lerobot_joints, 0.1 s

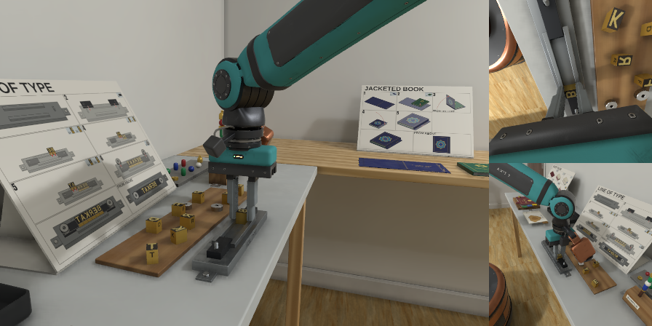R joints 28 1 114 0 65 56, 562 -272 38, 0 0 -100, 100 9 0, 21. Camera 330 274 262, 38 -90 -22, -92 -39 1
{"j1.pos": 28.4, "j2.pos": 0.7, "j3.pos": 114.3, "j4.pos": -0.3, "j5.pos": 65.0, "j6.pos": 56.4, "grip.pos": 19}

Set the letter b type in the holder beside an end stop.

{"j1.pos": 28.4, "j2.pos": 0.7, "j3.pos": 114.3, "j4.pos": -0.3, "j5.pos": 65.1, "j6.pos": 56.4, "grip.pos": 33}
